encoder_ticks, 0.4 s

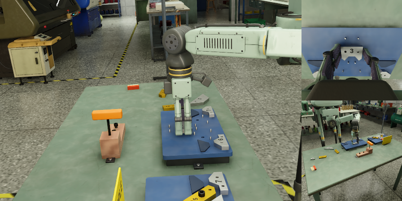R joints -85 102 84 121 -103 -89 -37, 601 166 51, 0 0 -100, 3 -100 0, 63. Torso joints 602. Base. Camera 632 1030 446, 6 -94 -34, -100 -4 -7
1075,3204,3008,3423,878,1037,1624,63,602,0,0,2048

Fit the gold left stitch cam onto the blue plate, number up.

1075,3221,2969,3444,868,1035,1590,52,602,0,0,2048
